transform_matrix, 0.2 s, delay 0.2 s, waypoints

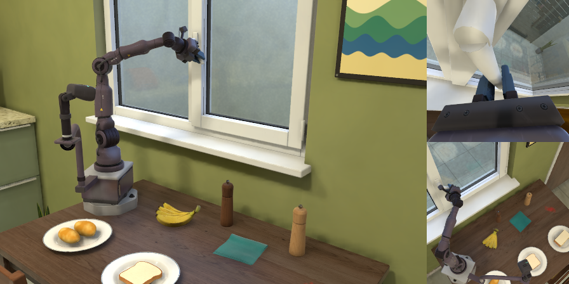R 369 180 649, 58 69 -43, 75 -25 61, 17. Camera 680 -1630 802, -13 95 -28, 99 14 2
matrix: -0.314 0.749 0.584 0.369 0.678 -0.254 0.689 0.180 0.664 0.612 -0.428 0.649; gripper: 0.017

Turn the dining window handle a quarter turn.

matrix: -0.493 0.494 0.716 0.388 0.784 -0.103 0.612 0.167 0.376 0.863 -0.336 0.675; gripper: 0.001
